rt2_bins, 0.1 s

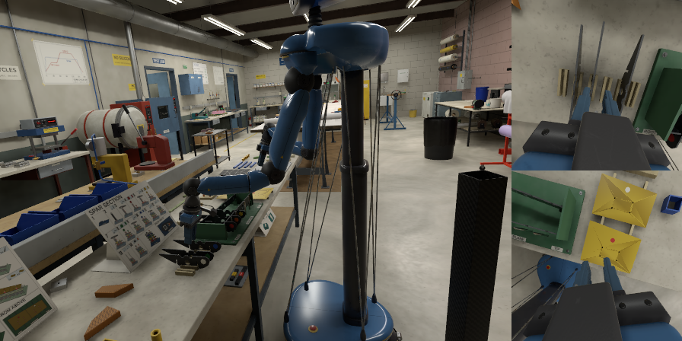R 423 -350 1003, 31 15 -94, 43 -90 0, 26. L 526 417 884, 20 0 -98, 0 -100 0, 26. Base. Camera -81 1411 1434, 28 -93 -25, -96 -27 -9

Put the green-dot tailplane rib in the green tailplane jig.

0 128 128 128 128 128 128 185 128 130 118 128 128 128 186 128 128 128
